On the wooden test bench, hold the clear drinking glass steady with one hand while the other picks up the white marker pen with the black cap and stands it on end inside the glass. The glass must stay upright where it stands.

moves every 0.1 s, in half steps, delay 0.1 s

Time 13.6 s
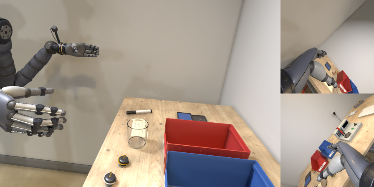C523 R453551340581518556555511417096t515488623i521606624m504606625r487607622l472604602e347591301 L433545483571507429429504430096t515512623i521394624m504394625r487393622l472396602e326599479

hold
Lm500502500
Li498500500m500519499r500511501l500502501
Li496500500m500544485r500542494l502524507
Li495500500m502554462r502563467l506554496
L500500500m502539457r503549448l507560468
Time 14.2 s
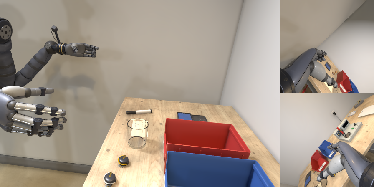C523 R453551340581518556555511417096t515488623i521606624m504606625r487607622l472604602e347591301 L433545483571507430429504430080t515512623i517394624m504440608r488439612l474425609e326599479

Li498500500m502516470l505537455
Ll501510466
Lm500501494l500500486
Lt500499500i500501500m500500496r500500495l500499494
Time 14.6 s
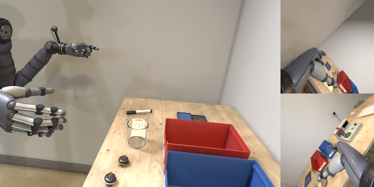C523 R453551340581518556555511417096t515488623i521606624m504606625r487607622l472604602e347591301 L433545483571507430429504430072t515512623i515395624m506456577r490460570l478462563e326599479

R504502506 L511506494506498496500t500491501i500509501m500500497
R512508513499498502500 L526516484518494488500t500486501i500512501e500506483
R522514520497496503500 L536526475533492481500t500485501i500515501e486500492
R528520526494494504500 L539530472547488474500t500487500i500514500e480496496
